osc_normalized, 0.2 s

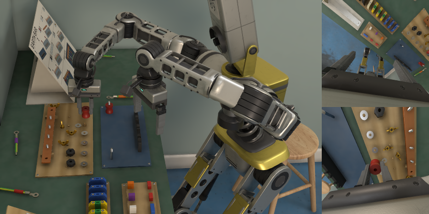R 418 -351 93, 0 -1 -100, 87 -50 1, 28. L 401 46 311, 0 0 -100, 0 -100 0, 110. Base. Camera 999 986 1152, -46 -67 -58, -84 54 4

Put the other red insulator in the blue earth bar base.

[-0.010, 0.347, 0.051, 0.000, 0.000, 0.000, 0.56, 0.000, 0.000, 0.000, 0.000, 0.000, 0.000, -1.00, 0.000, 0.000, 0.000]
